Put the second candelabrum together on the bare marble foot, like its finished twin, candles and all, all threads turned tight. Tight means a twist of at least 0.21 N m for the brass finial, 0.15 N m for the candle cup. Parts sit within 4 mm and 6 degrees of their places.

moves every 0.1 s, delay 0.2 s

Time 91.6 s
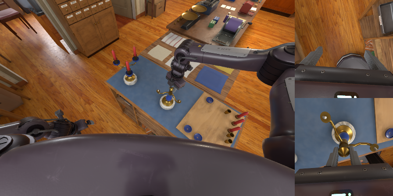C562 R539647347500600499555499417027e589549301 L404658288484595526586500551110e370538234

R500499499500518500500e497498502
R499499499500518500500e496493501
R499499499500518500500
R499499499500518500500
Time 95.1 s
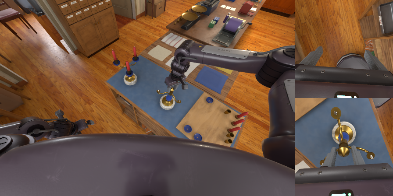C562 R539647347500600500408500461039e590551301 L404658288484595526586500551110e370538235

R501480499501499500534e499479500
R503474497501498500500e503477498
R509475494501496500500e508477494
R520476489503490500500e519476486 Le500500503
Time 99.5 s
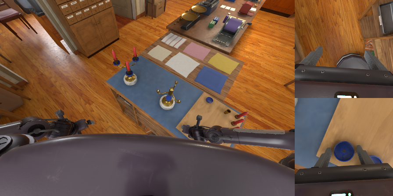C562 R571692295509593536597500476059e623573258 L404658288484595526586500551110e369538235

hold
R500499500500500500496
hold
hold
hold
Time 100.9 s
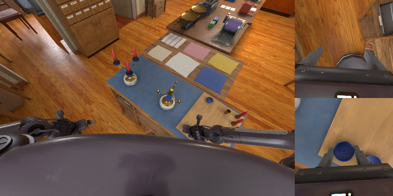C562 R571689295509593536597500477053e623572257 L404658288484595526586501551110e369538235

R467456519499487500500e497491515
R458458523500487500500e491497530
R454459525502488500500
R454460524504490500500
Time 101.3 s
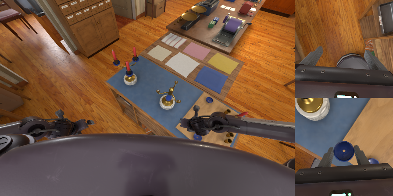C561 R559670303502593537600500494053e625566257 L404658288484595526586501551110e369538236

R458461523505491501500
R463462523505490501500
R465463526504490500500
R465465531503491500500e472489537
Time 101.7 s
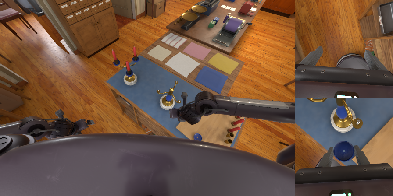C562 R540653314495591542599501510053e618567272 L404658288484595526586500551110e370538235

R467468539501491499500
R470472545499491499500
R475482547496493499500
R481492544495495499500
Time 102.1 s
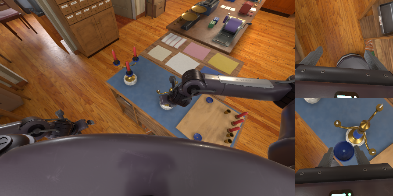C562 R525638329489589544597499525053e606563288 L404658288484595526586500551110e370538235

R488505534496496499500
R494515522498497500500
R499519510499499500500
R501516502
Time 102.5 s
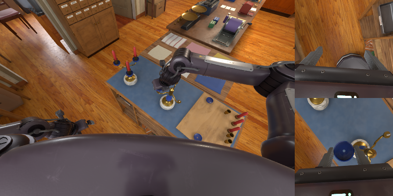C562 R517636346488592537595500531053e595560297 L405658288484595526586500551110e370538235

R501509498
hold
hold
hold
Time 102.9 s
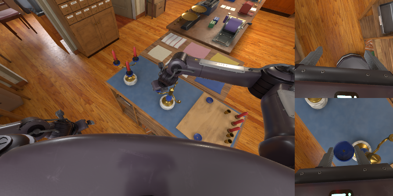C562 R517643348488593536595500532053e593563298 L405658288484595526586500551110e370538235

hold
R503501499
R504503499
R503504499
R502504499
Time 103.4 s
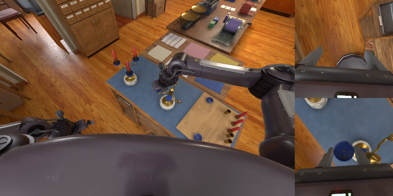C562 R517644348488593536595500532053e593563297 L405658288484595526586500551110e370538235

R501504499
R500504499
R500504499
R501504499
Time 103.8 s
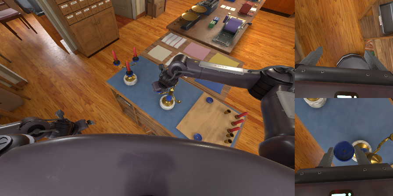C562 R517646349488593536595500532053e594564297 L405658288484595526586500551110e370538235

R501504499
R501504499500500500516
R501503499
hold
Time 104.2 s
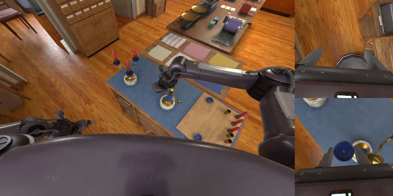C562 R517648349488593536595500532053e593565297 L405658288484595526586500551110e370538235

hold
hold
hold
hold
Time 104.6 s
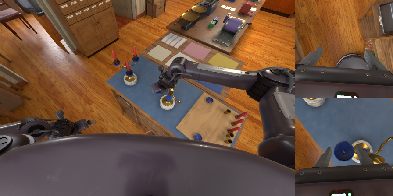C562 R517649349488593536595500532069e593566297 L405658288484595526586500551110e370538235

hold
R502489494500500500503
R504480488500501500500
R507483477501503501500
R509492467501506502500e512496492
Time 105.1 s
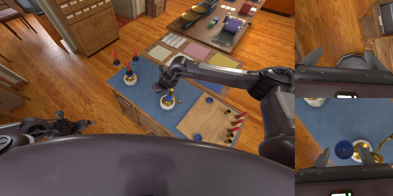C562 R518646347488593536595500532072e594565297 L405658288484595526586500551110e370538235

R512504457501510502500
R516514453502512502500
R522523452501513502500
R527528454500515503500
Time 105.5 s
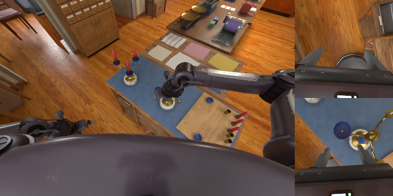C562 R522644332490592539598502521072e600564293 L405658288484595526586500551110e370538235

R534531459499515502500
R540532463498515501500
R545531466498515501500
R549530468497515501500
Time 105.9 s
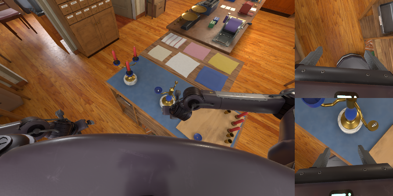C562 R535657313496592540600505499072e610570282 L404658288484595526586500551110e370538235

R552526467497516500500e526489457
R552521464498516500500e523484456
R550515460498515500500e521481453
R547510457499515499500
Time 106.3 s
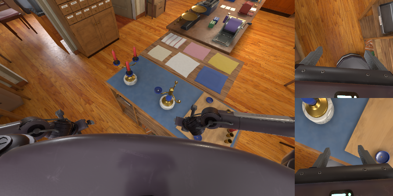C562 R556669299505593536597505474072e622569263 L404658288484595526586500551110e369538235

R542509460500514498500
R537510466500513498500
R529514477501510497500
R521518487501507497500e499507494
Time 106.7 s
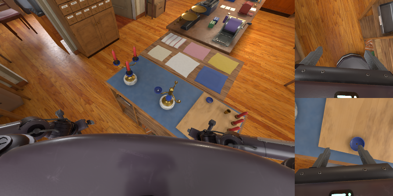C561 R576674281515594532589502454072e629561244 L404658288484595526586500551110e369538236

R512517497
R505514501
R502507503
R500502500
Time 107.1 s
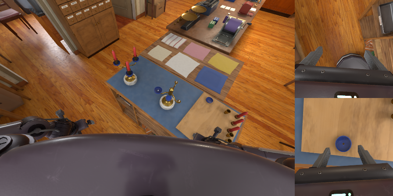C561 R584682277520593531584500446072e629562239 L404658288484595526586501551110e369539236

hold
hold
R501506502
R502513505501500499500
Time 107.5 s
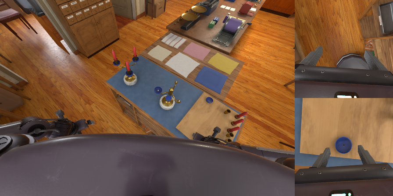C561 R584683277520593531584500446072e629564241 L404658288484595526586500551110e369539236

R503515505
R503513504
R502512503
R502510502500501500478
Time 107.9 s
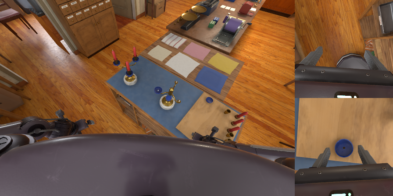C561 R585688279521592532584500446072e628567244 L404658288484595526586501551110e369539236

R502506501
R501503500500500500500
hold
hold
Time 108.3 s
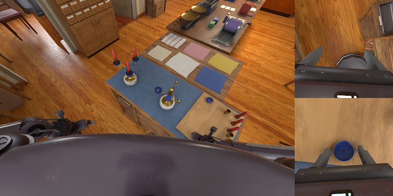C561 R586692281521592532584500446064e627570246 L404658288484595526586500551110e369539236

hold
hold
R500499500500500500497
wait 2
R500500499
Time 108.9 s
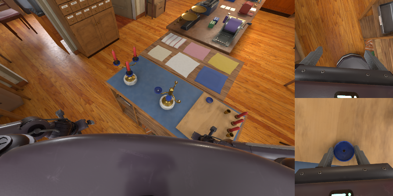C561 R586692281521592532584500446053e627570246 L404658288484595526586501551110e369539236

R500494500500500500497
R500483501500499500500
R499471509501497500500
R498462520501493500500
R496460534501490499500
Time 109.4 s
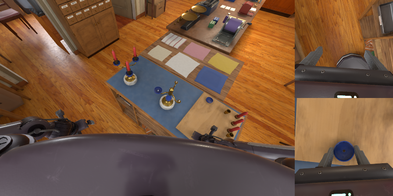C561 R586689281521593532584500446053e628568244 L404658288484595526586501551110e369539236

R493463545502488499500
R491467552502488499500
R489469554502489499500
R487469553502491500500e497501526
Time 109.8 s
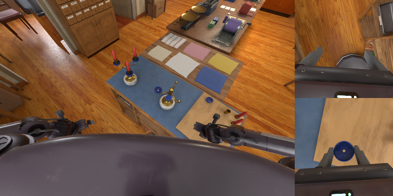C561 R584673296517592537591500459053e630560241 L404658288484595526586501551110e369539236

R485467550502492500500e494499531
R483465548501492499500
R482465547501492500500
R481465547500492500500
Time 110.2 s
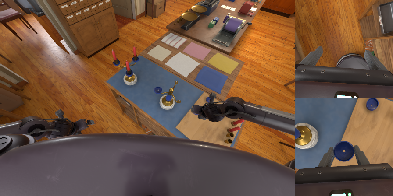C562 R578658319511590542596501473053e628560251 L404658288484595526586501551110e369538235

R479465546500492500500
R476467546499492500500
R473472547499492499500
R470480546498491499500
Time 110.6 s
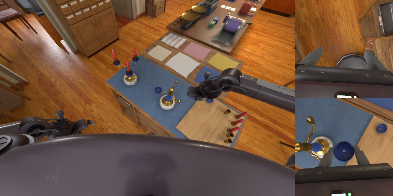C562 R570643340506590543599501485053e623559266 L404658288484595526586501551110e369538235

R468490542497491500500e468496541
R471503533497492500500
R479514521498494500500
R489519510
